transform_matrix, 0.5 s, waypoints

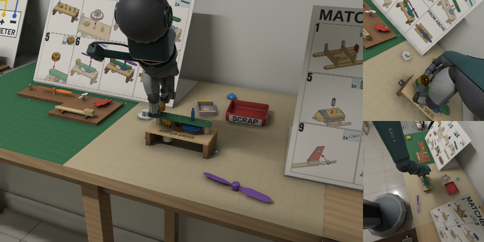R 560 46 61, 0 0 -100, 100 6 0, 9, tips 17 30 106, 18 63 107, 6 44 69. Base. Camera -12 -189 364, 84 28 -46, 33 -94 2
matrix: -0.064 0.998 0.000 0.560 0.998 0.064 -0.003 0.046 -0.003 -0.001 -1.000 0.061; gripper: 0.009; thumb: 0.017 0.030 0.106; index: 0.018 0.063 0.107; middle: 0.006 0.044 0.069
base: 0.000 0.000 0.000

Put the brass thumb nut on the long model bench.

matrix: -0.066 0.998 0.000 0.560 0.998 0.066 0.000 0.046 0.000 0.000 -1.000 0.064; gripper: 0.005; thumb: 0.017 0.031 0.105; index: 0.019 0.059 0.106; middle: 0.006 0.044 0.064
